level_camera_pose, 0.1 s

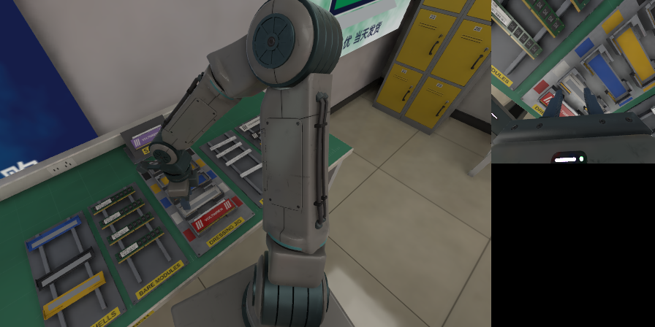R -173 609 389, 0 100 -1, -7 1 100, 41. Base. Camera 674, 0 76 65, 100 0 0
R457652347500600499493501600041 B500500500

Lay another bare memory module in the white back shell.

R451652342500600500533501594041
